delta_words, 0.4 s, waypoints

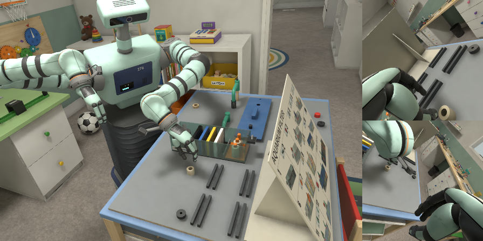R -309 403 710, 0 100 0, 55 0 -84, 17, tips 12 24 105, 20 54 105, 5 55 106. L -35 529 629, 18 97 -15, -77 23 60, 17, tips 12 -19 104, 13 -60 105, 5 -36 62. Base. Camera 1364, -6 52 85, 99 11 0

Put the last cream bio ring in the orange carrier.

R down 1 ccw 1 open 1t500501500m500499500 L left 2 down 14 ccw 1 open 4t500503500i500497500m500500500 B500500500
